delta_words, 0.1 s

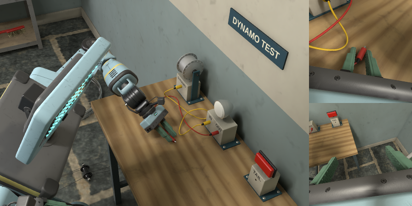R -163 699 366, 81 56 16, 27 -12 -96, 110. L 67 1051 957, 68 58 -44, -54 -1 -84, 23. Base. Camera 1067, 0 67 74, 100 0 0

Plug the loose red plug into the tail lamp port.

R right 0 L right 0 tipaway 0 close 23 B500500500
